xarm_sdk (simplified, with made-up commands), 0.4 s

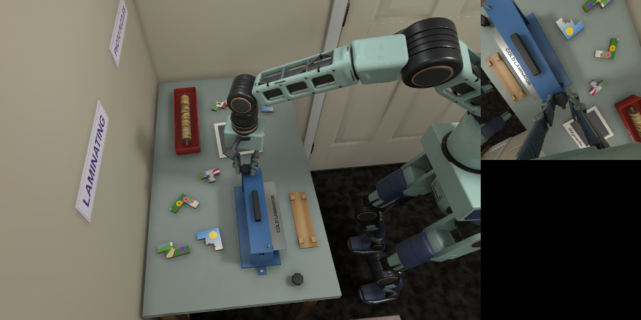R 634 -24 133, 0 1 -100, 98 -19 0, 28. Base. Camera 654 510 925, -1 -58 -82, -100 4 -2
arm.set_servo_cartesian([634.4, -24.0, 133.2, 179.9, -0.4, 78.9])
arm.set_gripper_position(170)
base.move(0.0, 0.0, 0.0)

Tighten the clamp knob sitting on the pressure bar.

arm.set_servo_cartesian([633.5, -23.5, 133.3, 180.5, -0.4, 33.7])
arm.set_gripper_position(95)
base.move(0.1, -0.2, 0.0)
